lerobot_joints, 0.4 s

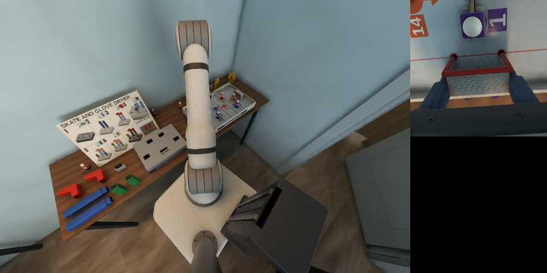R joints 44 45 112 -1 24 57, 411 -345 847, 0 -1 -100, -98 19 0, 67. Torso joints 567. Base. Head -49 58. Camera -31 98 1584, 35 -40 -85, -76 -65 0
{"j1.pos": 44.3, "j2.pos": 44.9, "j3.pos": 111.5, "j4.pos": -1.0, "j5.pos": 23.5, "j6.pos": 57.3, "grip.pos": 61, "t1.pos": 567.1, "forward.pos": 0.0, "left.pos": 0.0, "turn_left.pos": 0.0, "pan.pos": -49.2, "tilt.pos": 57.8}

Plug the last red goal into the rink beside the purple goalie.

{"j1.pos": 44.3, "j2.pos": 46.4, "j3.pos": 111.1, "j4.pos": -1.1, "j5.pos": 22.5, "j6.pos": 57.4, "grip.pos": 52, "t1.pos": 567.1, "forward.pos": 0.0, "left.pos": 0.0, "turn_left.pos": 0.0, "pan.pos": -49.2, "tilt.pos": 57.8}
